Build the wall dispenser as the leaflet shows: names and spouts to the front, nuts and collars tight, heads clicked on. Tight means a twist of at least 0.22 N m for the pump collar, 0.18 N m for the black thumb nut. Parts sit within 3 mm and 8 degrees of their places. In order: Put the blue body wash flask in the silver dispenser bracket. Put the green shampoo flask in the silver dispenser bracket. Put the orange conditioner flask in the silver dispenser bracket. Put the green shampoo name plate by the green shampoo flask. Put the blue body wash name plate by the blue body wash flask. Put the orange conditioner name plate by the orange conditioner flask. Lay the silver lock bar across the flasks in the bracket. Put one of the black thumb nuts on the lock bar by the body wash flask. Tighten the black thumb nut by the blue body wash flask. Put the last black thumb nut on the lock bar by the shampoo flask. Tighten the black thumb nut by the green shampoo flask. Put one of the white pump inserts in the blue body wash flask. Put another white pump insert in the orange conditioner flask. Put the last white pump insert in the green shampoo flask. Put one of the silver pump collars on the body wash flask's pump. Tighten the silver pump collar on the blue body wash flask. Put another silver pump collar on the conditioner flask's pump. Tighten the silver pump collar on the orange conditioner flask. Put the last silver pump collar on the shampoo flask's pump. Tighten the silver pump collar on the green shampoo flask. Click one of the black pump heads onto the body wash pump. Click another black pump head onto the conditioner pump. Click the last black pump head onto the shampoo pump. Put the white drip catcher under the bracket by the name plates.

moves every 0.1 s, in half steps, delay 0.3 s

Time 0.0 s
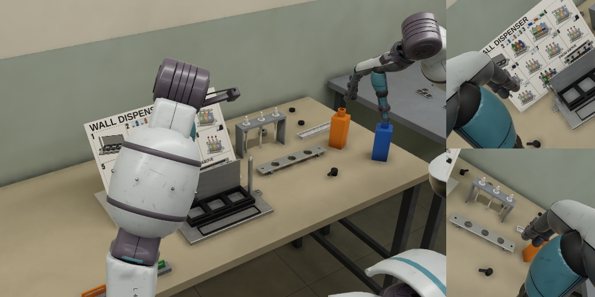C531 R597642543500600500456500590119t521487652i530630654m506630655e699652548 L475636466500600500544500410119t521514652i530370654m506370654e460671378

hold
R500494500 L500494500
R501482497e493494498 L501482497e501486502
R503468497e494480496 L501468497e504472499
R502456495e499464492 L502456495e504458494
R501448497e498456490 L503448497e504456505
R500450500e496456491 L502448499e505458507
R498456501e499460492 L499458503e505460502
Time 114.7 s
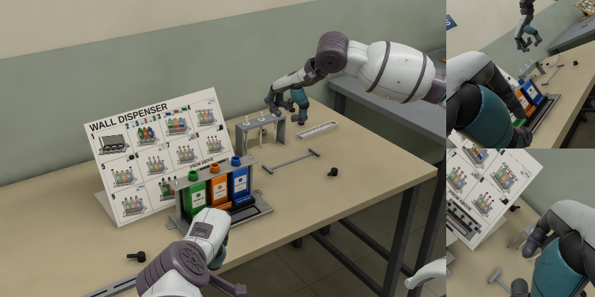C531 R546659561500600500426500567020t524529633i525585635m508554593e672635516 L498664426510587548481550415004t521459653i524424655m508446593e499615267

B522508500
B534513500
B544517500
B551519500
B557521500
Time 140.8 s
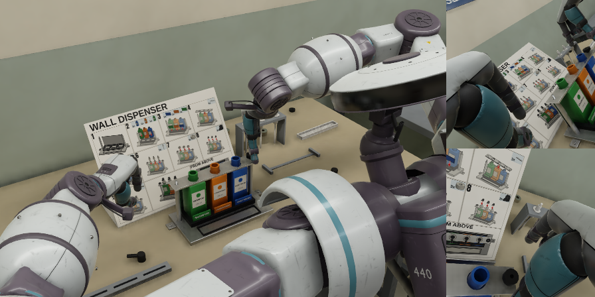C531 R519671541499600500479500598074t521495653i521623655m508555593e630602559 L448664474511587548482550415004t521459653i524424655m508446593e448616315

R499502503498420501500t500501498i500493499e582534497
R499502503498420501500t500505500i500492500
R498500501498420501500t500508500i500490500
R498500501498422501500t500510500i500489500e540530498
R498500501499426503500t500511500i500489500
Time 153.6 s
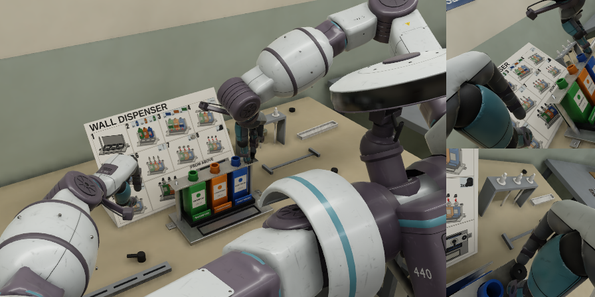C531 R519676540501600499528500596014t521534653i523581655m509555578e610582550 L448664474511587549481550415004t521459653i524424655m508446593e448616315

R501500502499398503500e626546516
R500500500499400503500e616540507
R500500500497408503500
R501500502497416503500e581536499
R500500504497424503500
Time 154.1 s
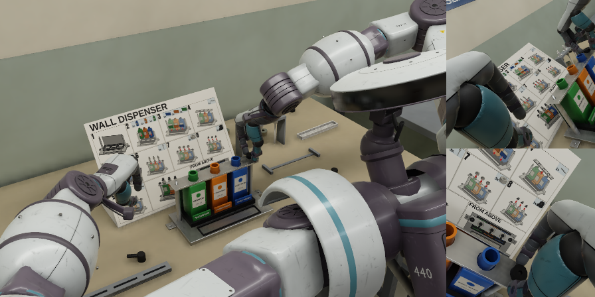C531 R519676540502600500437501578012t521534653i524579655m509555578e639593556 L448664474510587549481550415004t521459653i524424655m508446593e448616315

R499500503496430501500
R498500501496434501500
R498500501496436501500
R499500503496436501500i499500500e512562515
R497500503496434501500i500501500
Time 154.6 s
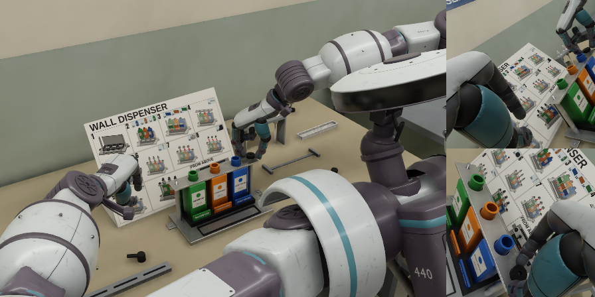C531 R518676540501600501402501520012t521534653i524579654m509555578e653601556 L448664474510587548481550415004t521459653i524424655m508446593e448616315

R497502503496434500500i500501500
R496500501496430500500
R496500500496424500500
R496500500496426500500
R497500499497454499500
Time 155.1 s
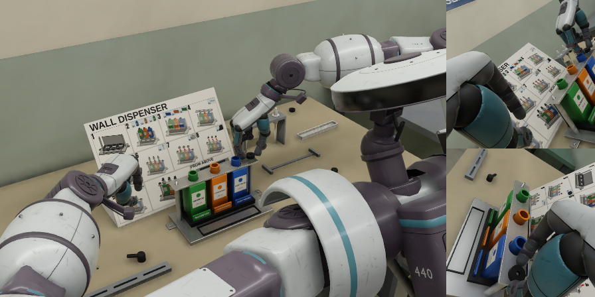C531 R518676541500600501408501460013t521534653i524579654m509555578e651617561 L448664474510587548481549415004t521459653i524424655m508446593e448615315

Rt500502499
hold
hold
R500498500500504500500t500500501m499499515
R501498502500512500500t500499501i500497501e514488497
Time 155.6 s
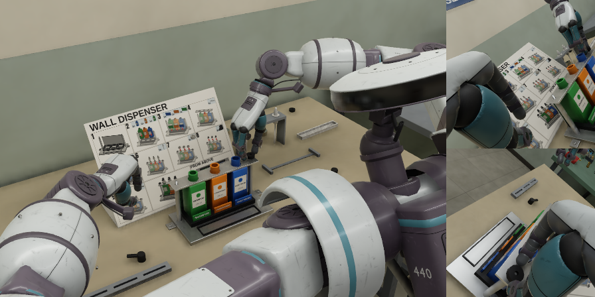C531 R517676541500600500427500431013t521533653i524579654m509555578e643624563 L448664474510587548481549415004t521459653i524424655m508446593e448615315

R503500501500538500500m500500511
R502500499500564500500i500496500e550456485
R504500499503574501500i500494500
R504498499503570501500t501503499i501496499
R504500499501566502500t501508499i501493498m500500498e530444482
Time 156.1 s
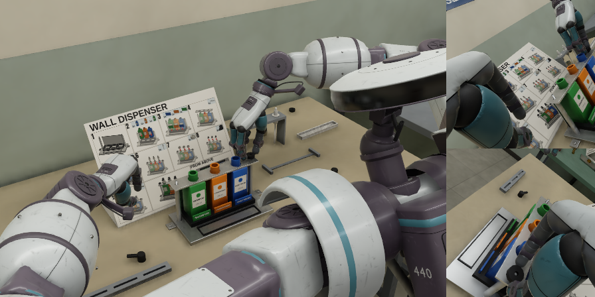C531 R518676541501600499409501459013t521532653i524577655m509554593e649619561 L448664474511587548481550415004t521459653i524424655m508446593e448615315

R503502501501564502500t501512498i502489496m500499496
R503500501503564501500t502512497i502488496e507466491
R503500501503564501500m500500496e499508503
R503500501503564501500m500500496e488546513
R504500500503572501500m500500496
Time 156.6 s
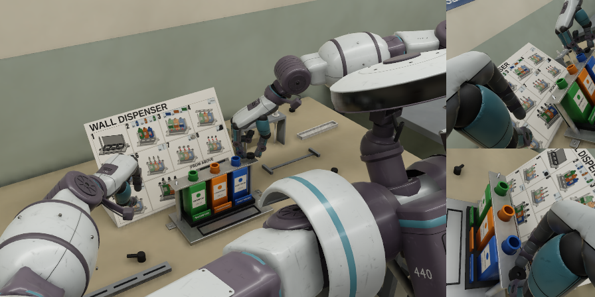C531 R518676541501600499401501513008t521536653i524575655m509554589e654606557 L448664474510587548481550415004t521459653i524424655m508446593e448615315

R504500499503580501500t502509498m500500496
R503498497504584500500
R503498497504592499500m500500496e409474507
R503500497502598499500e392466503
R502500495501602497500
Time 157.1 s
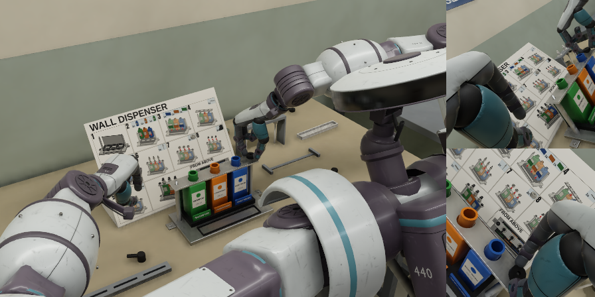C531 R519676541500600499431501572008t521537652i524576655m509554583e645610560 L448664474510587548481549415004t521459653i524424655m508446593e448615315

R502498495503604497500m500501498e372460489
R500500494502604495500e372414467
R500498494502604495500e378404454
R498498494502604493500e388412448
R498500494500594494500e407432452
